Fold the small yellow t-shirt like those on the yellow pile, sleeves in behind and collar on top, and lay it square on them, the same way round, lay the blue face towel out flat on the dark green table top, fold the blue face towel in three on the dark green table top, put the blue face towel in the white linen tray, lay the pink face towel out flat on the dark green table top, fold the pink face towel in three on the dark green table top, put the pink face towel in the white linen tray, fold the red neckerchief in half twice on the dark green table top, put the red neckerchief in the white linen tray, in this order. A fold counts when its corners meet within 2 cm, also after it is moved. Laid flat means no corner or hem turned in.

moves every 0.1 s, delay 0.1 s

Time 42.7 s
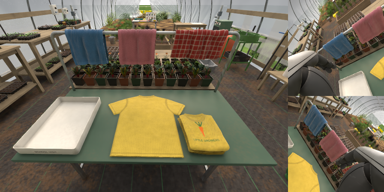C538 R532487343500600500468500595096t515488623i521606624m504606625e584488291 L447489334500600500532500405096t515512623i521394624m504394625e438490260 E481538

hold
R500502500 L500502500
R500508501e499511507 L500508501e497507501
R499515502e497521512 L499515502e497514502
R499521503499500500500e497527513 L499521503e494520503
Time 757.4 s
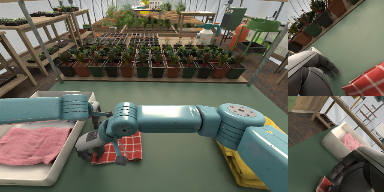C540 R459609296487599500401487499013t514532624i521561626m504561625e561565295 L452610335500600502526502403071t515497624i521411625m504411626e393547280 E500540

hold
R501505498t504496501
R501505497t504496501
R501504497
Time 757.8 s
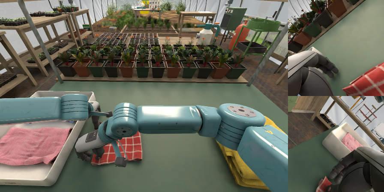C540 R459609295487599500401487499013t514532625i521561626m504561625e561565295 L452610335500600502526502403070t515496624i521411625m504411626e393547280 E500540

R500504497t505497501
hold
Lt503496501
R501504499t504498500
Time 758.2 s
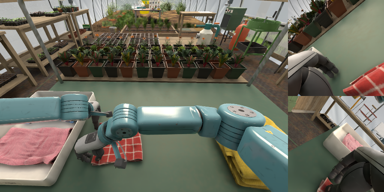C540 R459609294487599500401487499014t514532625i521561626m504561625e561565295 L452610335500600502526502403070t515496624i521411625m504411626e393546280 E500540

Rt504498500
Rt504498500 Lt503495500
hold
Rt504498501
Rt503499501
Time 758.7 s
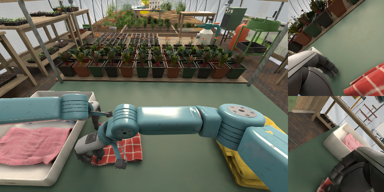C540 R459609294487599500401487499013t516533625i521561626m504561625e561566295 L452610335500600502526502403070t515496624i521411625m504411626e393546280 E500540

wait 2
L500501500
Rt503499500 L499500499502500501500
L499498499
L500496499502500501500
Rt502499500 L500494500502500501500t499500500
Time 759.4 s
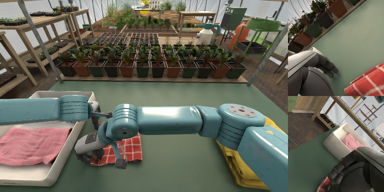C540 R459609294488599500401488499012t516533624i521561626m504561625e561565295 L452609334499600504526504403067t517493625i521411625m504411626e393546280 E500540

L500494500502500501500t498503500
Rt501498500 L501494501t498504500
Rt500498501 L502494502501500500500
L503495503501500500500
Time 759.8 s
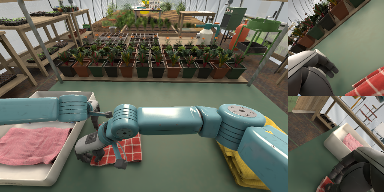C540 R459609294487599500401487499012t517533624i521561626m504561625e561566295 L452607335498600506526506404068t516494625i521411625m504411626e393546280 E500540

L503497504501500500500
L504500505
Rt500498500 L504502505
R500504500 L503504504
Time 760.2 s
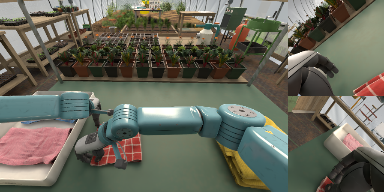C540 R459609294487599500401487499012t516533624i521561626m504561625e561566295 L454606336498600507526508404070t516496625i521411625m504411626e394545281 E500540

Rt499498500 L502505503
L501506503
L501506503
L500505504
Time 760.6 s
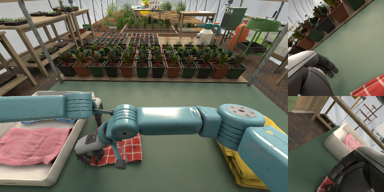C540 R459609294487599500401487499012t515533624i521561626m504561625e561566295 L455607338498600507526508404070t516496625i521411625m504411626e396546282 E500540

L500504505
Rt500499501 L500503506
L500501506
L500501507t500499500
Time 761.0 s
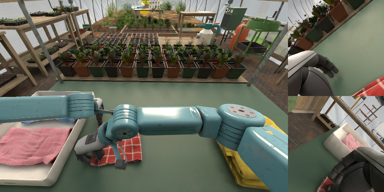C540 R459609294487599500401487499012t515533624i521561626m504561625e561566295 L455609340498600507526508404071t515497625i521411625m504411626e396547283 E500540

L500502507
Rt500498501 L500501507t500498500
L500501506
L500501505t501496500
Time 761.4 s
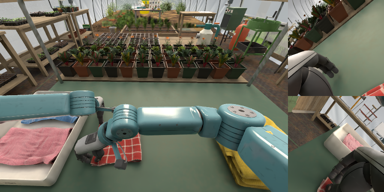C540 R459609294487599500401487499012t515534625i521561626m504561625e561566295 L455609342498600507526507404073t515498624i521411625m504411626e397547283 E500540

L500501504t501496500
R500504501
Rt500498500 Lt501496500
hold
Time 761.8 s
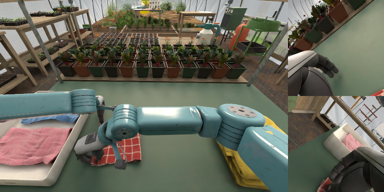C540 R459609294487599500401487499012t515534624i521561626m504561625e561566295 L455609344498600507526507404071t515497624i521411625m504411626e398548284 E500540

Lt501495500
hold
hold
L499502501
Rt501497501
L500502500
L500503500
Lt501499501
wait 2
Lt501500500
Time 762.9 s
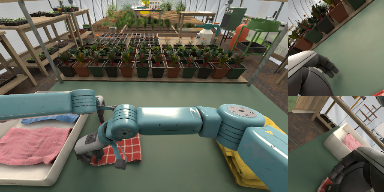C540 R459609294487599500401487499012t515534624i521561626m504561625e561566295 L455609344498600507526507404068t515494625i521411625m504411626e398548284 E500540

hold
R500503501t501494500i500502500m500502500 L500502500t500498500i500503500m500503500
R500498501500501500500t501487500i500508500m500508500 L500497500t500493500i500508500m500508500
R501491500500502500500t501485500i500508500m500508500 L499490500t500489500i500512500m500512500
R502482500500505499500t501487500 L498482499501502500500t500497500i500502500m500501499
R504477499499508498500t500498500 L496477497500504500500t501486499i500508500m500504499
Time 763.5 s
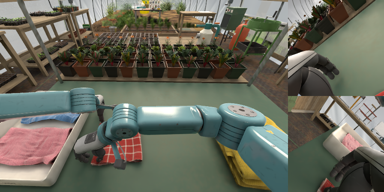C540 R459607293488599500401488501028t516524624i521567626m504567625e561565295 L455607344498600507526507404055t515489625i521418625m504418626e398547283 E500540

R506477498499510499500t499504500 L494478497500504500500t500498500i500504500m500504500
R509480497500511499500 L494480496500504500500t500497500i500504500m500505500
R513484497500513499500 L494484494501505500500t500494499i500505499
R517487496500515500500 L493486493501505500500t500501500i500500499
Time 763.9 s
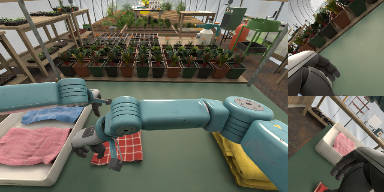C540 R462598293490599501402490515031t515523624i521569626m504569625e563560297 L453598342498600508520508402044t515482624i521424625m504423625e394543280 E500540

R520489495500515500500t500501500 L493489492500505500500i500499500e490492490
R522490495500514500500 L493490492500504500500
R522491496500512500500 L493491491500503500500
R520492496500510499500 L494492492501503500500
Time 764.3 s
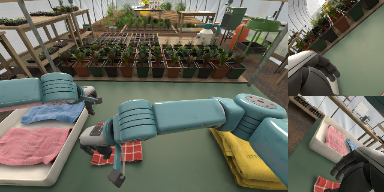C540 R470593291490599503407489536030t515524624i521569626m504569625e569559297 L450593339499600509513509401044t515482624i521424625m504423625e389540276 E500540

R516494497500507499500 L496494494500503500500
R511497498500505499500e507495500 L497496496500502500500
R506499499e504495500 L498498498
R502500499500501500500 L499500499
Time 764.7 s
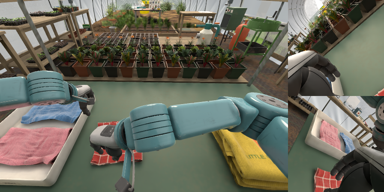C540 R478590290491599504412490546029t515524624i521569626m504569625e573557297 L448590336499600509509509401044t515483624i521424625m504423625e386539272 E500540

hold
hold
hold
Lt500506501i500491500m500497500
Lt498523500i500473496m500482499
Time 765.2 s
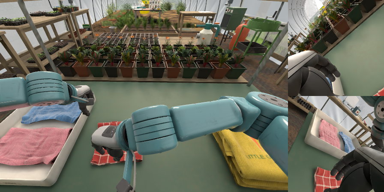C540 R478590289491599505412490547029t515524624i521569626m504569625e574557297 L448590336499600510509510401044t515483624i521424625m504423625e385539272 E500540

Lt499538493i500459488m500467494
Lt500541485i500462485m500455485
Lt501532483i500476489
Lt498518487i500485491m500482491
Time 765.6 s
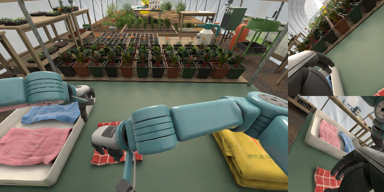C540 R478590289491599504412490547029t515524624i521569626m504569625e574557297 L448590336499600510509510401096t514518620i521385616m504391620e385539272 E500540

Lt501507494m500491495
Lt501503497m500495497
R501500501
R506499504500502501500 L500500499499501499500
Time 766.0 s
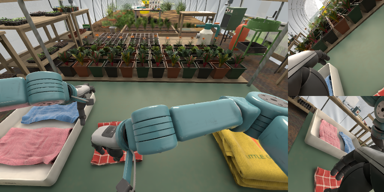C540 R478590289491599504412490547029t515524624i521569626m504569625e574557297 L448590336499600510509510401096t515535608i521370607m504371609e385539272 E500540

R512498508499505502500 L500500497499502498500
R517499513497508502500 L501500495499503497500t500500499
R521499518496509503500 L502501493499503496500
R521499521496510504500 L502503491499503496500
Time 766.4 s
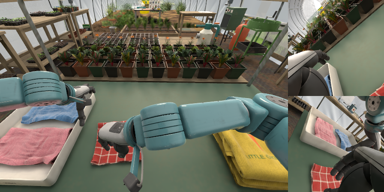C540 R482590293489599503416489553029t515524624i521569626m504569625e579558296 L448590335502600508507508401096t516536607i521370607m504370608e384539270 E500540

R519499523496511504500 L504503490498504496500
R513500526496512504500 L505504489498505496500
R509500529497512504500 L506505488498504496500
R504501529497511503500 L507506487498503496500
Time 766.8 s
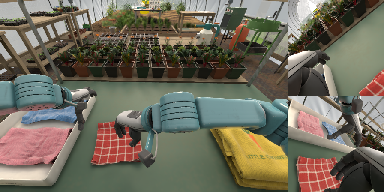C540 R490589303483599499426488566029t515524624i521569626m504569625e588560292 L450591331508599506501506400096t516536606i521370607m504370608e381541267 E500540

R502502529498510503500 L510507486499503496500
R500503529499508503500e500501500 L511510486499503496500
R501504530499508503500e499501501 L513511486499503497500
R501504530498508504500e498503500 L514511486499503497500
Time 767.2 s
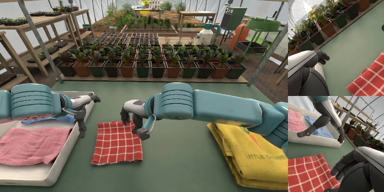C540 R491590315478598499437487577029t515524624i521569626m504569625e589561292 L454595325514599503497504400096t516536606i521370607m504370608e380542265 E500540

R500505529498509504500e496505500 L514512486498503497500
R500506528499510504500e495506500 L515514487498503496500
R500509526499512504500e494508500 L515517488498503495500
R499512523498511504500 L514517491498503496500
